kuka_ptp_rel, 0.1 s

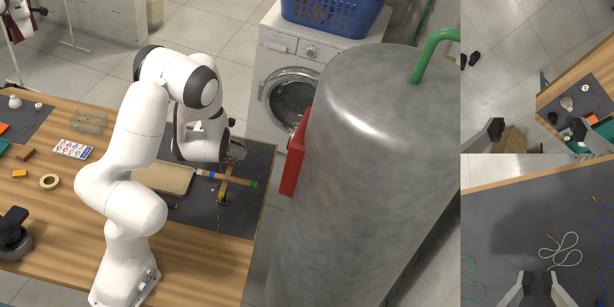R joints -13 29 -3 139 -28 -9 -159, 578 -458 43, 33 -5 -94, -14 -99 0, 12. L joints -64 67 85 96 -68 79 -189, 722 420 227, 6 -2 -100, -62 -79 -2, 80. Camera -525 -775 1218, 68 17 -72, 32 -95 7

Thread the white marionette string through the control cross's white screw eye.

; hold
